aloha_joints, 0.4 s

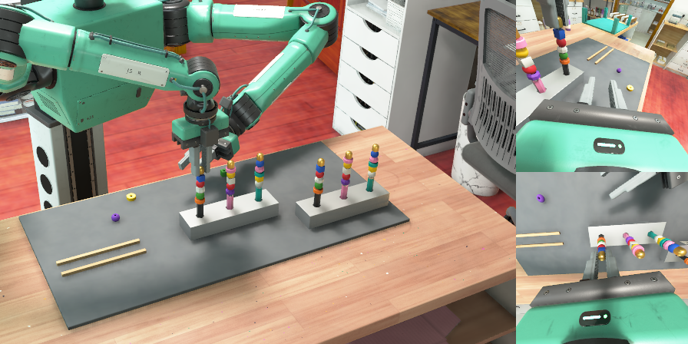R joints 129 22 -125 93 126 -74 64, 596 -103 169, 0 0 -100, 17 99 0, 15. L joints 96 40 -112 122 -49 -2 -46, 492 -46 99, 16 -95 -28, -99 -17 0, 27. Torso joints 676. Camera 1614 -985 1035, -58 60 -54, 70 71 4
[1.680, 0.706, -1.953, 2.135, -0.854, -0.034, -0.809, 0.25, 2.246, 0.389, -2.173, 1.628, 2.193, -1.286, 1.125, 0.13, 0.676]

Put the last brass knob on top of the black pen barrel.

[1.965, 0.517, -2.284, 2.197, -0.544, -0.517, -0.826, 0.25, 2.246, 0.388, -2.184, 1.629, 2.198, -1.271, 2.020, 0.11, 0.675]
